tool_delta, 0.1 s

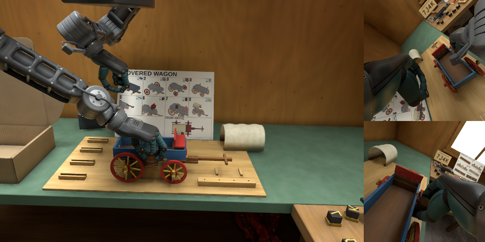R -78 377 673, 20 97 16, 98 -18 -13, 25, tips 16 25 125, 24 66 126, 6 66 125, -10 43 56. L -203 234 818, 0 98 17, -100 -1 1, 0, tips 16 -40 106, 20 -51 107, 7 -44 68, -10 -41 60. Base. Camera 1308, 1 37 93, 100 -3 0

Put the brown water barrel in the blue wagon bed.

R500500501500500500486t502515497i499492498m500493497r500500500 L500500500500500500501t501498499i500502499m500500500r500500499 B500500500
